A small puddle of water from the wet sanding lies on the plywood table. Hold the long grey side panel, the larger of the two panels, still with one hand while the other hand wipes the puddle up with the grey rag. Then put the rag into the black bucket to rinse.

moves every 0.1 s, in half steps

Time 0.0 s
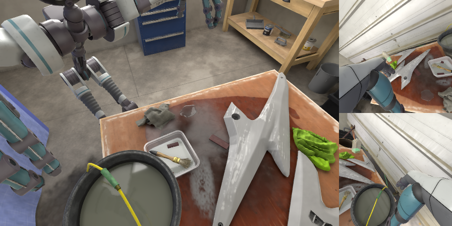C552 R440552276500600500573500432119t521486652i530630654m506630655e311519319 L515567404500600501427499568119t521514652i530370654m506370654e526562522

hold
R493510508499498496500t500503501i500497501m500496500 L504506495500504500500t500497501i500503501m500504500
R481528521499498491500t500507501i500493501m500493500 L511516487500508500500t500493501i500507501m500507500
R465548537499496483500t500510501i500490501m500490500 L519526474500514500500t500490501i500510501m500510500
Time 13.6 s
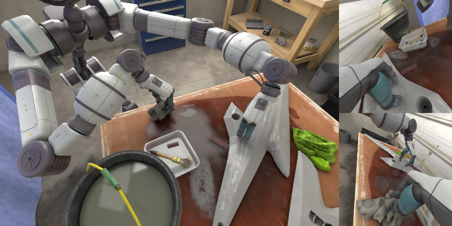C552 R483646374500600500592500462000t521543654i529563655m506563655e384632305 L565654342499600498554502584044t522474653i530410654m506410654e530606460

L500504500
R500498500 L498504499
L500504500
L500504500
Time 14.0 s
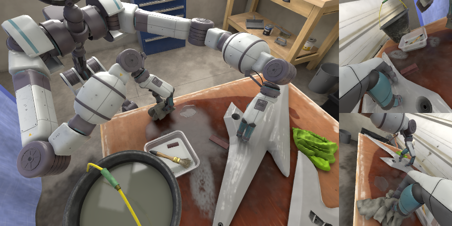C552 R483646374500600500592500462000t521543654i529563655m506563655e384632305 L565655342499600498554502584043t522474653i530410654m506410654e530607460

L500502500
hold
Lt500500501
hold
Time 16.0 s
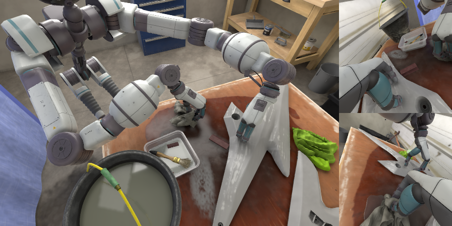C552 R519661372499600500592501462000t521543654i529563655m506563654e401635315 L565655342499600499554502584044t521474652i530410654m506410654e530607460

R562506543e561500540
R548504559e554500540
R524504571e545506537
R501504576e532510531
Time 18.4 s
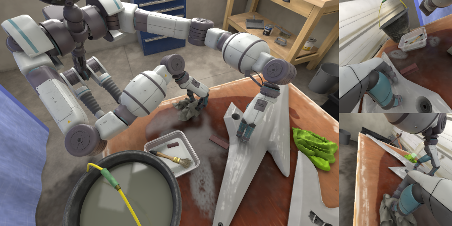C552 R523661387500600500592500462000t521543653i529563655m506563654e413636323 L565655342499600499554502584043t522474653i530410654m506410654e530607460

R436504522e473514487
R433502491e456510473
R453502458e448504465
R478500438e454496466
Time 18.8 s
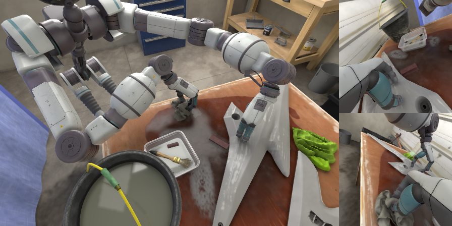C552 R510661385501600500592499462000t521543653i529563655m506563654e405638319 L565655342499600499554502584043t521474653i530410654m506410654e530607460

R509488438e476484478
R526470445e494476486 L502510501
R510444449e492466479
R480428443e475460467
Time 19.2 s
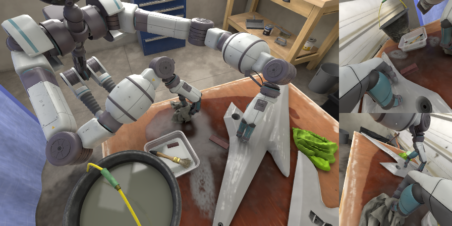C552 R512653374500600500592500462000t521543653i529563655m506563654e401634314 L565655342499600499554502584043t522474653i530410654m506410654e530606459

R459422432e456458459
R452430428e446462458 L500510500
R452438426e443466461
R457442430e448470467 Lt501502501
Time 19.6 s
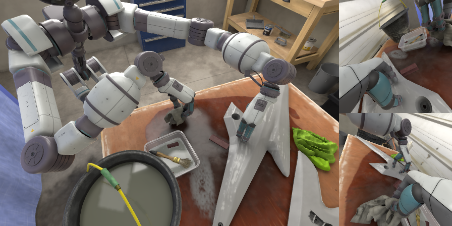C552 R502638359501600500592499462000t521543653i529563655m506563654e391626306 L565655342499600499554502584043t521474653i530410654m506410654e530607460

R465454445e458474474
R476470463
R490484480 L502510501
Lt501501500
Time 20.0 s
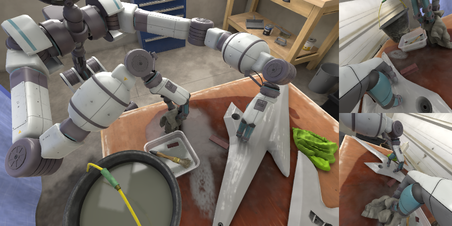C552 R497632352500600500592500462000t521543653i529563655m506563654e384622302 L565655341499600499554502584044t521474654i530410654m506410654e530607460

R503502499
hold
hold
hold
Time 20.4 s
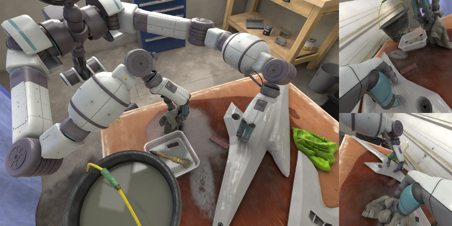C552 R498633352500600500592500462000t521543653i529563655m506563654e384622302 L565655341499600499554502584044t522474653i530410654m506410654e530607460

hold
R503502499
hold
hold
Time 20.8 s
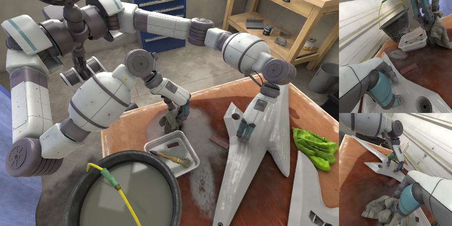C552 R498633352500600500592500462000t521543653i529563655m506563654e384622302 L565655341499600499554502584043t522474653i530410654m506410654e530607460

R502502501
hold
Lt500502500
hold
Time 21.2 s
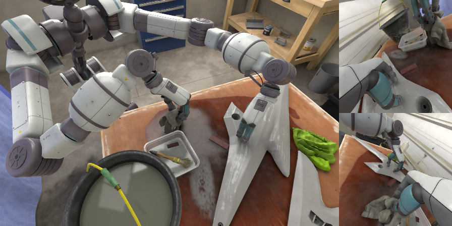C552 R498633352500600500592500462000t521543653i529563655m506563654e384622302 L565655342499600499554502584043t522474653i530410654m506410654e530607460

hold
hold
hold
hold
